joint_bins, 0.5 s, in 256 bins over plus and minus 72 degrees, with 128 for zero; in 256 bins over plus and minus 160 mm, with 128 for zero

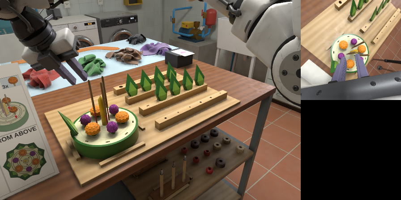R joints 9 114 -97 97 -78 108 -63, 671 231 1061, 14 -47 -87, -58 -75 32, 23. Torso joints 678. Base. Camera 153 367 1273, 71 -50 -50, -59 -81 -3

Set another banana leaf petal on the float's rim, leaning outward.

154 129 127 122 137 131 141 53 128 128 128 128
